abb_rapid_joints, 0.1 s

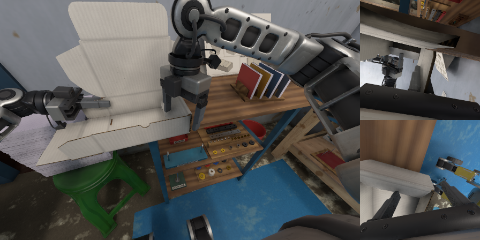R joints 98 34 -76 112 -74 101 -41, 366 -89 898, -2 7 -100, -85 -52 -2, 98. L joints 54 47 -44 86 137 -68 110, 494 124 895, 1 -98 -18, 100 1 0, 3. Torso joints 232. Base. Head -15 42. Camera 121 -21 1112, 72 -19 -67, -26 -97 0
T_ROB_R: MoveAbsJ [98.4,34.3,-75.7,111.5,-74.2,100.9,-40.9], vmax, fine, tool0;
T_ROB_R: g_MoveTo 97.5;
T_ROB_L: MoveAbsJ [53.6,47.4,-44.1,85.5,137.1,-68.1,109.8], vmax, fine, tool0;
T_ROB_L: g_MoveTo 2.6;
Set_torso [231.8];
Set_base [0.0,0.0,0.0];
Set_head [-14.9,42.0];

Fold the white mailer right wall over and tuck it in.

T_ROB_R: MoveAbsJ [101.1,34.4,-79.5,109.3,-74.5,101.8,-62.8], vmax, fine, tool0;
T_ROB_L: MoveAbsJ [53.7,47.3,-44.1,85.1,137.2,-68.6,109.5], vmax, fine, tool0;
T_ROB_L: g_MoveTo 1.2;
